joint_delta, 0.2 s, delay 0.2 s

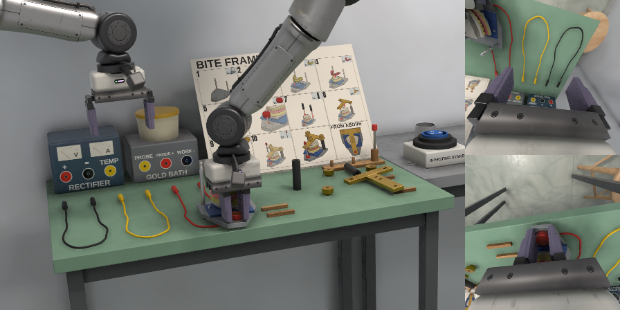R joints -42 -7 -35 67 -44 -41 61, -104 9 880, 1 0 -100, 2 100 0, 22. L joints -24 47 -70 125 -9 -74 79, -7 190 1054, 0 0 -100, 0 100 0, 94. Torso joints 746. Base. Camera -1326 369 1337, 93 -27 -26, -30 -95 -6

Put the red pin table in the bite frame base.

R501500500499500501501515 B500500500
